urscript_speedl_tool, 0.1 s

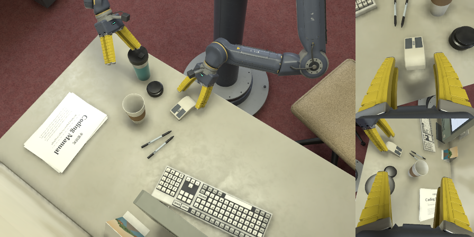R -290 1265 835, 35 67 -65, -57 -40 -72, 110. L -54 1474 756, -51 73 -45, -67 0 75, 86. Camera 1518, -6 91 41, 100 7 0

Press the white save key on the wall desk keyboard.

speedl(in_tool([0.000, 0.000, 0.000, 0.00, 0.00, 0.00]), a=5) # right
rq_move(0) # right
speedl(in_tool([-0.020, -0.001, 0.063, 0.00, 0.00, 0.00]), a=5) # left
rq_move(56) # left
